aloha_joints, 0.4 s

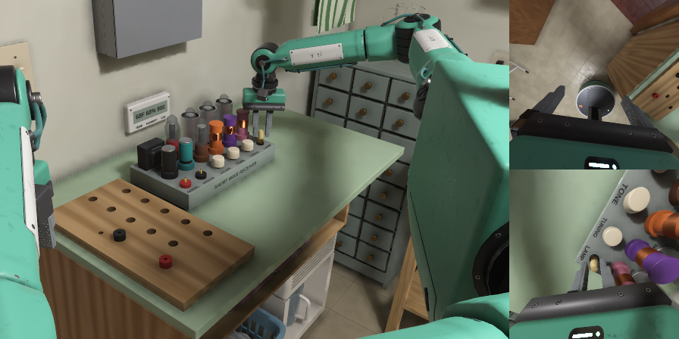R joints 31 92 -47 86 -87 75 -109, 435 -710 987, 0 0 -100, 97 23 0, 23. L joints 92 31 -80 91 -88 101 -120, 622 135 1165, 0 0 -100, 0 -100 0, 110. Torso joints 724. Base. Camera 310 555 1572, 9 -87 -49, -99 -14 6
[1.605, 0.544, -1.392, 1.587, -1.539, 1.767, -2.093, 1.00, 0.542, 1.611, -0.817, 1.495, -1.516, 1.300, -1.910, 0.21, 0.724, 0.000, 0.000, 0.000]

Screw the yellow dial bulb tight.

[1.605, 0.544, -1.392, 1.588, -1.538, 1.767, -2.092, 1.00, 0.541, 1.613, -0.818, 1.497, -1.514, 1.299, -1.915, 0.10, 0.724, 0.000, 0.000, 0.000]
